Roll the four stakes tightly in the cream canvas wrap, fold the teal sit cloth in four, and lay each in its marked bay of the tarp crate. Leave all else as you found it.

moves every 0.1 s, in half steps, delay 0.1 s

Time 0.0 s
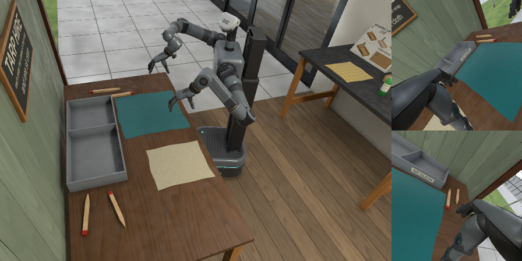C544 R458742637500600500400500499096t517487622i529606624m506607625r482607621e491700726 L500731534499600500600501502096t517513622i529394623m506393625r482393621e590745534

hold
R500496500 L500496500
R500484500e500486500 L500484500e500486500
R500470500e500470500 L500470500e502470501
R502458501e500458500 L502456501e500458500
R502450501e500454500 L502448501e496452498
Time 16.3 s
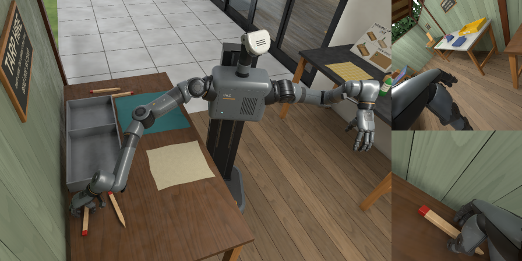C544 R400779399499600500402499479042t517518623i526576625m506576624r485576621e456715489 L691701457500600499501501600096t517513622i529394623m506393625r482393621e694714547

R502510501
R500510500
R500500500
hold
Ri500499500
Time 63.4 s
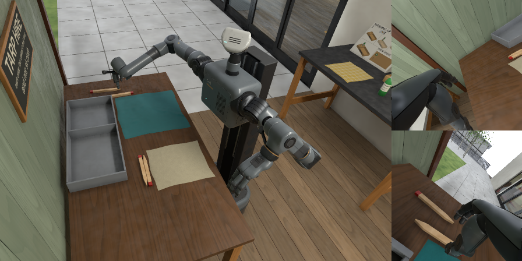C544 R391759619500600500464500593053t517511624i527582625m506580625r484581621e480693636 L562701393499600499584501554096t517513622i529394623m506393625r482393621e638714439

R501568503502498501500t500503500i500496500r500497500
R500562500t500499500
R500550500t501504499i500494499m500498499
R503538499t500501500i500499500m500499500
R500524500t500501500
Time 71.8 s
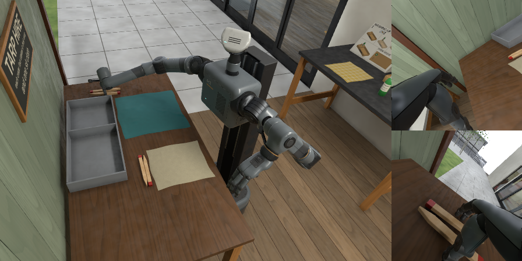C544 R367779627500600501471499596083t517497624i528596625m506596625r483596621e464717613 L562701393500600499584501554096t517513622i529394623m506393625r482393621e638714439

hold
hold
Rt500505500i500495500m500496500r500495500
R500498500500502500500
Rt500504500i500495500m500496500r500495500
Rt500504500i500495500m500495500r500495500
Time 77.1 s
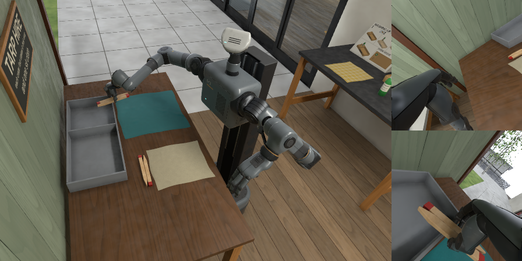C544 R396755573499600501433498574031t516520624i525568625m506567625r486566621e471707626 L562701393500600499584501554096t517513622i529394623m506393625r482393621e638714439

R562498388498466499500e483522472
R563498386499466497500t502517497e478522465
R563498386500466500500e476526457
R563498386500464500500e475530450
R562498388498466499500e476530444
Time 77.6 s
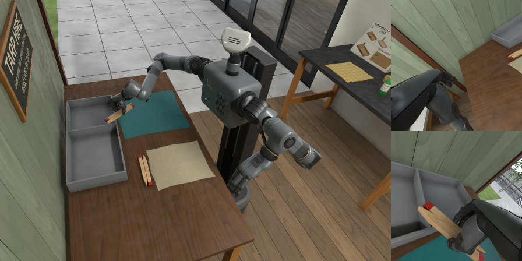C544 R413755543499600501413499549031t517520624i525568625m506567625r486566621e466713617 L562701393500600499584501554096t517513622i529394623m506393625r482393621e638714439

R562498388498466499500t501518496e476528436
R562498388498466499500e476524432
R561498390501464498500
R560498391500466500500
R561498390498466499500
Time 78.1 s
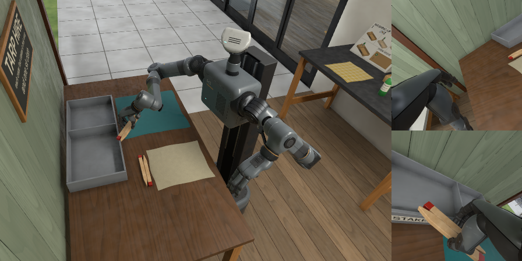C544 R429754513500600501402499518031t517520624i525568625m506567625r486566621e459720599 L562701393500600499584501554096t517513622i529394623m506393625r482393621e638714439

R562498388498466499500e486508417
R561498390498466499500e489502416
R563498391498466499500e495502415
R562498392498466499500e501500416
R558498399498468499500t502517497e505496421
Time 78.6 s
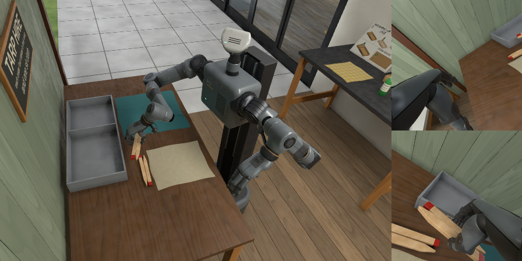C544 R446754482500600501401500486031t517520624i525568625m506567625r486566621e456723576 L562701393500600499584501554096t517513622i529394623m506393625r482393621e638715439

R550498413500474500500e506494430
R536500435500480500500
R522500460498486499500t502517496
R511500481r500498500
hold
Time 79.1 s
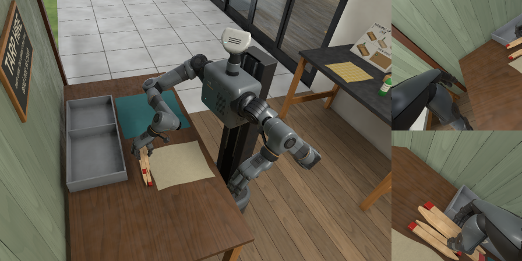C544 R456754464500600501405500467031t517520624i525568625m506567625r486565621e458722559 L562701393500600499584501554096t517513622i529394623m506393625r482393621e638714439

hold
R499498502r500497499
Rt501517497
hold
hold
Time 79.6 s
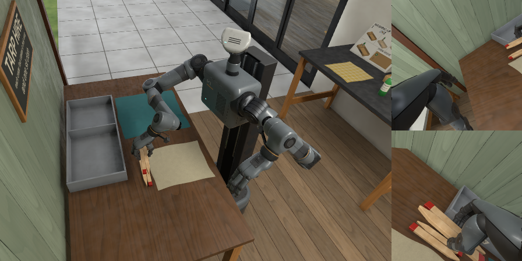C544 R456754464500600500405500467031t517520624i525568625m506567625r486565621e458722558 L562701393500600499584501554096t517513622i529394623m506393625r482393621e638714439

hold
Rm500496499
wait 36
R500514500499498502500
R500530500499496502500
R497552501500494500500
R497566501500492500500t500517497
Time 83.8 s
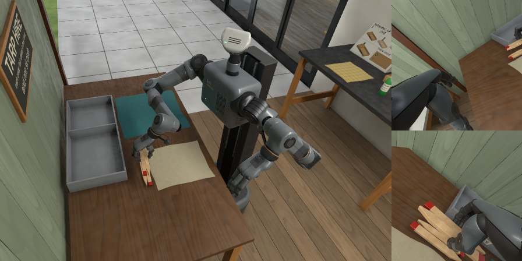C544 R456758464499600500406499465031t517520624i525568625m506567625r486565621e458723559 L562701393500600499584501554096t517513622i529394623m506393625r482393621e638714439

R497564501499494502500e505516512
R498550499499496502500e504510509
R500538500r500498499e504510505
R502530501
R500522500
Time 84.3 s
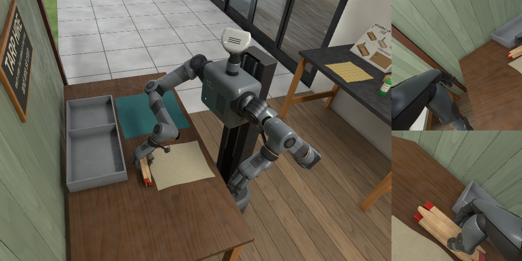C544 R456773464499600500408499462031t516520624i525568625m506567625r486566621e460727562 L562701393500600499584501554096t517513622i529394623m506393625r482393621e638714439

R500512500t502517497
R500506500t502517497
Rr500498500
Rt501517496
hold
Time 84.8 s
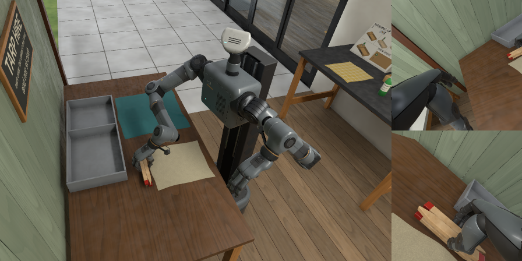C544 R456776464499600500408499462031t517520624i525568625m506567625r486566621e460728562 L562701393500600499584501554096t517513622i529394623m506393625r482393621e638715439

Rr500497499
hold
Rt502517497r500497499
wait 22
R502498501t502514497i500492498m500497499r500498499
Rt501505499i500497499m500499499r500499500
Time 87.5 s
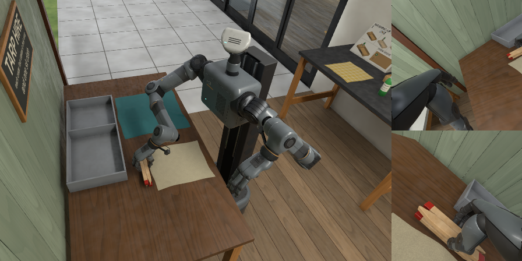C544 R456775464499600500408499462031t517520624i525568625m506567625r486566621e460728562 L562701393500600499584501554096t517513622i529394623m506393625r482393621e638715439

R502496501t500499500i500501500m500501500r500501500
R501496503i500501500r500502500
R502486501t500499500i500502500m500502500r500502500
R502472501t500498500i500502500m500503500r500503500
R502452501t500496500i501506500m500506500r499506500
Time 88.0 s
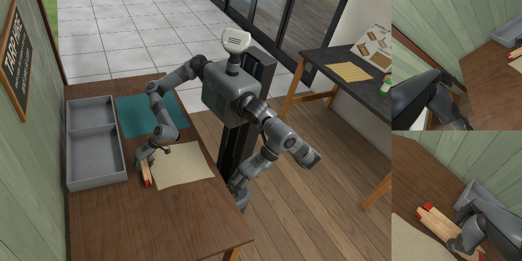C544 R456774464499600500408499462035t517518624i526570625m506568625r486567621e460728562 L562701393500600499584501554096t517513622i529394623m506393625r482393621e638715439

R502438501t500492500i501511500m500512500r499512500
R500432500t500489500i501514500m500515500r499516500e488472493
R500436500t500493500
R500450500t500497500
R500468500
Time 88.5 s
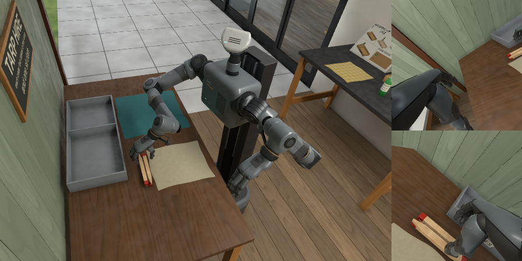C544 R456758464499600500408499462060t517507624i527584625m506584625r484584621e458723561 L562701393500600499584501554096t517513622i529394623m506393625r482393621e638714439

R500484500
hold
hold
hold
B496500499
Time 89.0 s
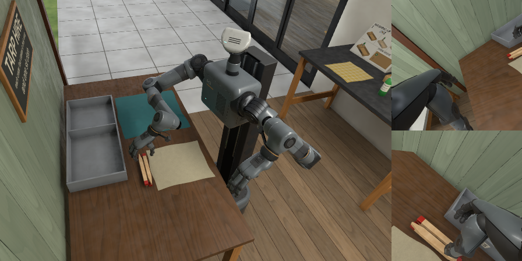C544 R457754464499600500408499462062t517507624i527586625m506586625r484586621e457721560 L562701393500600499584501554096t517513622i529394623m506393625r482393621e638714439

B486500495
B472500490
B458501485
B448501482
B443501481
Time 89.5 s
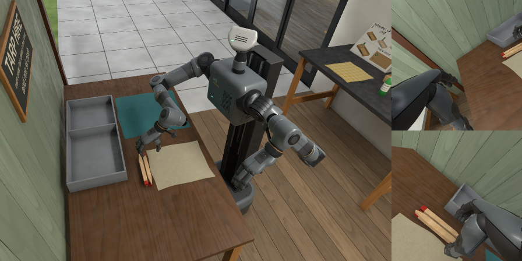C544 R465754475499600500406499465062t517507624i527586625m506586625r484586621e467721569 L568701400500600500586500551096t517513622i529394623m506393625r482393621e645714443

B443501482
B445501482
B453501485
B465500489
B479500494
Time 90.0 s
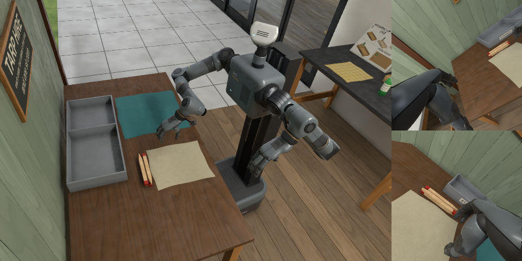C544 R487753496498600500404498471062t517507624i527586625m506586625r484586621e495721590 L585700416499600499589501545096t517513622i529394623m506393625r482393621e663714453

hold
hold
hold
hold
hold
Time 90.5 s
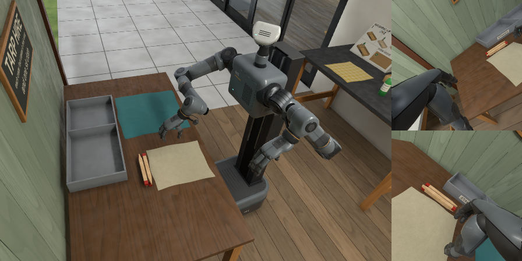C544 R488754498499600500404499472062t517507624i527586625m506586625r484586621e500721594 L585701416500600499590501545096t517513622i529394623m506393625r482393621e667714455

hold
hold
hold
hold
hold
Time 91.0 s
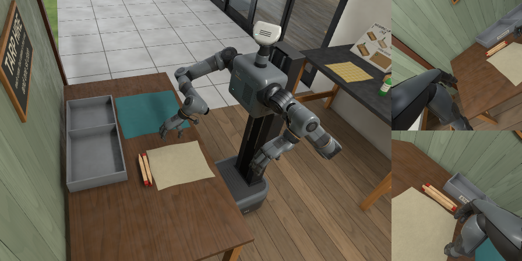C544 R489754498499600500404499471062t517507624i527586625m506586625r484586621e500721594 L586701417500600499589501545096t517513622i529394623m506393625r482393621e667714455

hold
Le487516495
Le476524489
Rt500501500m500499500r500499500 Lt500499500i500501500m500501500r500501500e474528490
R498500499t500507500i499494500m500493500r501493500 L489506503t500494502i499506501m500507500r501507500
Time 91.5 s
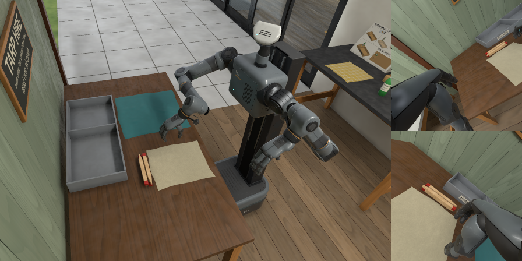C544 R489754498499600500404499471062t517507624i527586625m506586625r484586621e500721594 L586701417499600499589501545096t517513622i529394623m506393625r482393621e664717454

R494500499t500512500i499489500m500488500r501488500 L475512509500502500500t500489502i499511501m500512500r501512500e501494498
R489500499498498499500t500511500i499489500m500488500r501489500 L451524514t500486501i499514501m500512500r501512500
R481498497t500508500i500495500m500494500r500495500 L427536521502504501500t500488500i499512500m500512500r501512500
R475500495498498499500t500503500i500496500m500497500r500497500 L405548527502506501500t500491499i499511500m500512500r501512500
R473500494498496499500t500499500i500499500 L395554529502506501500t500490500i499511500m500512500r501512500
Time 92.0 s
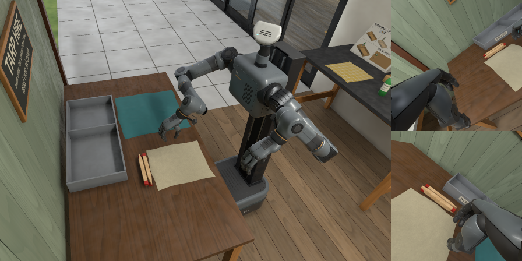C544 R486754498499600499404499471038t517520624i526575625m506573625r485574621e499721594 L574707420499600500591500542069t517496624i527412625m506409625r484410621e662717452

R473500494498496499500t500503499i500495499m500497499 L391556531502506501500t500486500i499512500m500512500r501512500
R475500495498496499500t500501500i500499500m500500499 L390556533501506503500t500488500i499511500m500512500r501512500
R475500495498496499500t500502500 L389556532501506503500t500490500i500505500m500505500r500505500e457454462
R473500494498496499500m500501500 L387556531503504504500t500498500i500504500m500505500r500504500e444442460
R475500495 L395552529503504504500t500498500e444434465
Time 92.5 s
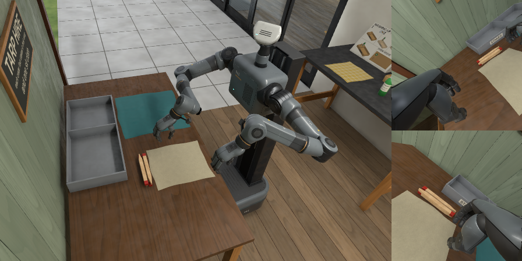C544 R479754496500600498406500467034t517521624i526572625m506572624r485572621e499720595 L544722429500600502593499537038t517480624i526426625m506425625r485426621e653706443

R477500496497498501500 L410544526501504503500t500497499i500504499e441440470
R481498497497498501500e500504504 L418540521501504503500t500499500i500501500e430492473
R480500496498496499500e496494503 L409544520503504504500t500499500e411558479
R476500494498496499500 L391552529503506504500e389582482
R472502493498496499500 L383558534501506503500e382580494
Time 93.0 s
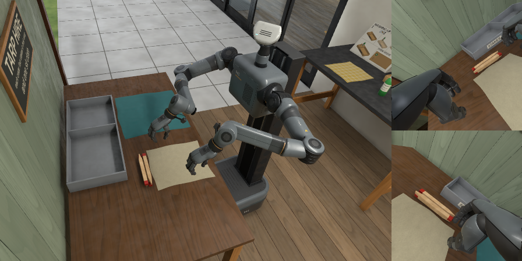C544 R473754495501600496407499464034t517522624i526572625m506572624r485572621e498719595 L518735435499600504594499533034t517479623i526428625m506428625r485427621e634700434

R472500493 L382556536501506503500
R475500495498496499500 L386554537501506503500
R480500491496496498500 L391552536501506503500
R485504482 L403550540501506503500
R494508474498498499500 L421544543
